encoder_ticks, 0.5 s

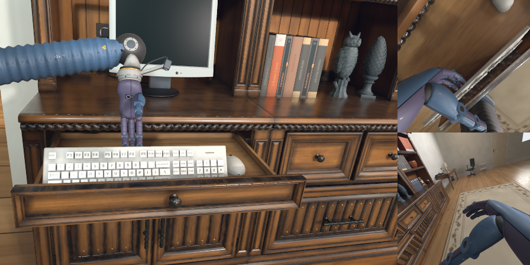R joints 51 28 -23 135 44 -90 95, 608 -45 366, 17 82 -54, 97 -25 -8, 116, tips 15 -27 139, 23 111 142, 6 111 142, -11 111 137. L joints -34 69 51 98 -75 102 -93, 422 697 167, 0 -91 -41, 0 -41 91, 99, tips 15 14 143, 23 -99 143, 6 -99 142, -11 -97 137. Torso joints 234. Camera 369 -43 455, 25 90 -35, 97 -24 9
2624,2363,1789,3587,2551,1026,3132,116,15,-27,139,23,111,142,6,111,142,-11,111,137,1665,2834,2630,3167,1190,3212,995,99,15,14,143,23,-99,143,6,-99,142,-11,-97,137,234

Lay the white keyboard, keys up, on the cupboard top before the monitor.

2623,2363,1789,3587,2550,1026,3132,116,15,-27,139,23,111,142,6,111,142,-11,111,137,1655,2832,2638,3195,1138,3202,1006,86,16,8,143,23,-92,143,6,-92,142,-11,-90,137,234
